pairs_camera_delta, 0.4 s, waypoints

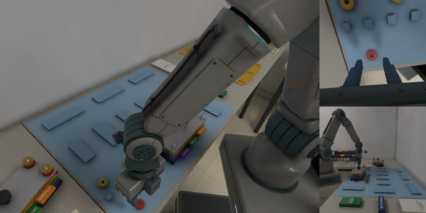R -50 226 489, -9 77 63, 67 -42 61, 40. Base. Camera 543, 9 -77 -63

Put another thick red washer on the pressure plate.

position x=-5 y=+34 z=+25 rotation rx=-0.2 ry=-0.2 rz=+0.1 | base forward=+0 left=+0 turn_left=+0.0
